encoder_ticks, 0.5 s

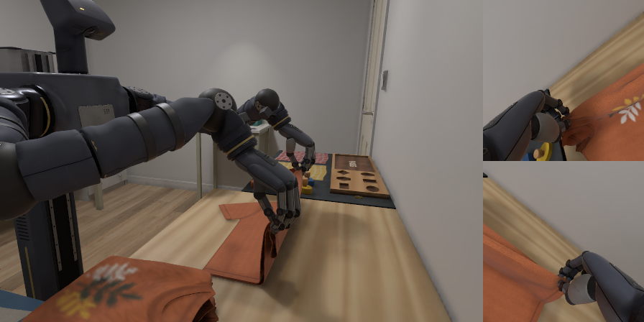R joints 78 38 -69 97 52 -83 54, 624 -161 122, 0 0 -100, 100 0 0, 0, tips 17 49 120, 23 60 125, 5 57 124, -12 54 122, -27 56 109. L joints 68 42 -55 98 49 -85 45, 624 214 121, 0 0 -100, -100 0 0, 0, tips 19 -47 121, 27 -58 126, 4 -55 125, -12 -51 122, -28 -54 109. Torso joints 592. Base. Camera 715 -663 355, -28 93 -24, 96 29 1
2933,2484,1264,3157,2634,1104,2665,0,17,49,120,23,60,125,5,57,124,-12,54,122,-27,56,109,2827,2527,1417,3164,2607,1080,2555,0,19,-47,121,27,-58,126,4,-55,125,-12,-51,122,-28,-54,109,592,0,0,2048

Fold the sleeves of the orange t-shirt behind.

2917,2464,1257,3104,2616,1142,2645,0,20,70,108,20,41,117,5,50,121,-12,54,122,-27,56,109,2817,2505,1408,3111,2588,1117,2536,0,20,-72,107,19,-39,118,5,-47,121,-12,-51,122,-28,-54,109,592,0,0,2048
